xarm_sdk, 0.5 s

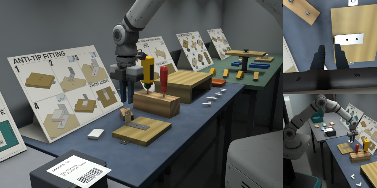R 609 267 904, 0 1 -100, -80 -60 0, 19. Base. Camera -232 525 1179, 90 -33 -28, -35 -94 -1
arm.set_servo_cartesian([609.3, 267.1, 904.1, -179.7, 0.4, -53.5])
arm.set_gripper_position(145)
base.move(0.0, 0.0, 0.0)

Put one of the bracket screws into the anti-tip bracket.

arm.set_servo_cartesian([682.5, 243.0, 875.4, -179.6, 0.4, -53.0])
base.move(-0.3, 0.0, 0.0)
